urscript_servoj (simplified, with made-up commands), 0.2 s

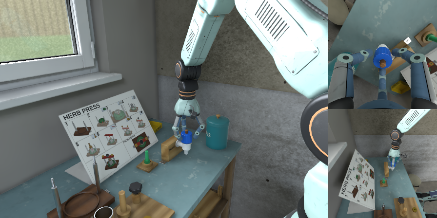R joints 19 32 102 5 37 -49, 445 -164 106, -1 0 -100, 90 43 -1, 51, tips 0 -33 146, 29 16 146, -29 17 146. Torso joints 200. Base. Camera -55 407 495, 69 -63 -35, -68 -74 -2
servoj([0.3313, 0.5517, 1.7852, 0.0959, 0.6414, -0.8470])
rq_move(164)
set_thumb([0.000, -0.033, 0.146])
set_index([0.029, 0.016, 0.146])
set_middle([-0.029, 0.017, 0.146])
set_torso([0.200])
set_base([0.000, 0.000, 0.0000])

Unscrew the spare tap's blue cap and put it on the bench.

servoj([0.3331, 0.5533, 1.7857, 0.1031, 0.6391, -0.3676])
set_index([0.030, 0.016, 0.146])
set_middle([-0.029, 0.018, 0.147])
